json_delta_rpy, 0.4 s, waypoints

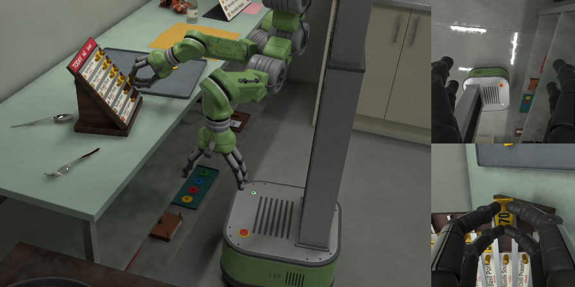R 559 127 91, 81 2 -59, -59 -4 -81, 5, tips 18 -9 146, 18 11 146, -18 6 146, -18 -4 146. L 186 583 90, 0 0 -100, 100 -8 0, 126, tips 18 74 147, 18 -74 147, -18 -74 147, -18 74 147. Base. Camera -12 1671 927, 15 -82 -56, -98 -21 4

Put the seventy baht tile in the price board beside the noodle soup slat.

{"right": {"position": {"x": 0.2, "y": 20.3, "z": 0.7}, "rotation": {"roll": 1.0, "pitch": 2.0, "yaw": 0.7}, "grip": 0.00, "thumb": {"thumb_x": 0.0, "thumb_y": 10.9, "thumb_z": -5.0}, "index": {"index_x": 0.0, "index_y": -17.4, "index_z": -8.0}, "middle": {"middle_x": 0.0, "middle_y": -16.2, "middle_z": -8.0}, "ring": {"ring_x": 0.0, "ring_y": 16.2, "ring_z": -8.7}}, "left": {"position": {"x": 0.1, "y": 0.2, "z": -0.1}}, "base": {"forward": 0.1, "left": 0.1, "turn_left": 0.0}}
